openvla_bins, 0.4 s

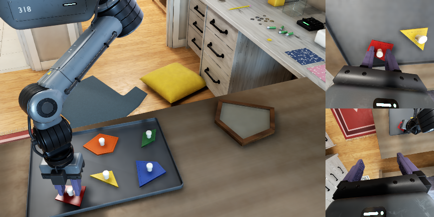R -424 -26 462, -1 77 64, 94 -21 26, 94. L -250 217 815, -1 77 63, 100 1 0, 33. Base. Camera 717, 1 -77 -64

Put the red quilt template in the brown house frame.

128 128 128 128 128 128 255 127 128 128 129 128 128 0 128 128 128
